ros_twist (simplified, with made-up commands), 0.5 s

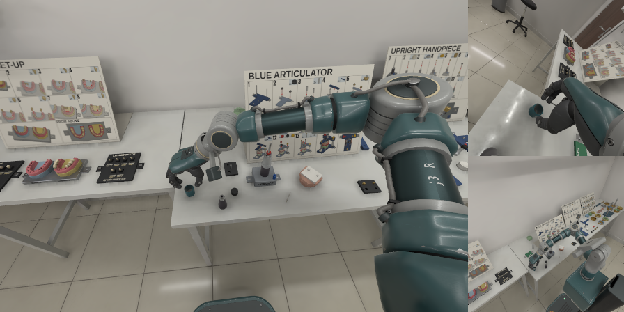R 443 96 54, 1 5 -100, 8 100 5, 36, tips 15 21 125, 24 72 125, 6 73 125, -10 40 66, -21 39 60. Base. Head -6 49. Camera 131 -10 520, 65 -6 -75, -10 -100 0

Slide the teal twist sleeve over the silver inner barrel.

twist: {linear: {x: -0.002, y: 0.001, z: -0.029}, angular: {x: 0.00, y: 0.00, z: 0.00}}
gripper: {position: 0.036}
thumb: {thumb_x: 0.000, thumb_y: 0.000, thumb_z: 0.000}
index: {index_x: 0.000, index_y: 0.000, index_z: 0.000}
middle: {middle_x: 0.000, middle_y: 0.000, middle_z: 0.000}
ring: {ring_x: 0.000, ring_y: 0.000, ring_z: 0.000}
little: {little_x: 0.000, little_y: 0.000, little_z: 0.000}
cmd_vel: {linear: {x: 0.000, y: 0.000}, angular: {z: 0.000}}
head: {pan: 0.00, tilt: 0.00}
